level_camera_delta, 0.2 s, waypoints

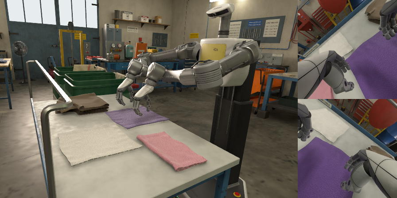R -123 352 1202, 20 98 10, -84 22 -50, 40, tips 14 23 134, 25 79 136, 6 79 135, -11 79 132. L -16 351 1033, 19 98 9, 84 -21 50, 39, tips 14 -23 134, 25 -78 135, 6 -79 136, -11 -79 132. Base. Camera 1236, 1 26 96, 100 -4 0

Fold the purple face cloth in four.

R499506522495498508499t500500500r500500500 L502506523496498509501t500500500m500500500 B500500500
